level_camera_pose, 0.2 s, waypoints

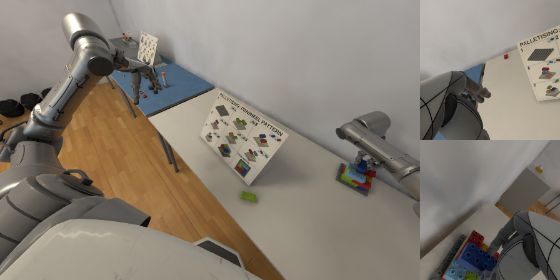R 701 566 346, 1 100 1, 74 0 -67, 13, tips 15 30 134, 17 71 135, 7 48 68, -11 46 60. L -242 299 508, 0 100 0, -40 0 -91, 104, tips 9 10 133, 25 -112 135, 7 -113 135, -11 -113 131. Base. Camera 664, 0 75 66, 100 0 0
R675641336501600501574500433013t500500500i500500500m500500500r500500500 L440575377500600500460500409104t500500500i500500500m500500500r500500500 B500500500

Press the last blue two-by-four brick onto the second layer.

R673644339501600501574500433000t507538484i505464483m500500501r500498502 B500501500
